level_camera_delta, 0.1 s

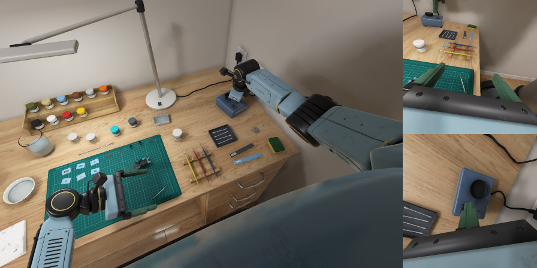R 148 565 632, -4 93 38, 42 -33 85, 0. L -168 558 210, 83 42 37, 38 6 -92, 110. Camera 659, 0 80 61, 100 0 0

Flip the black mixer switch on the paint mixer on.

R499505501
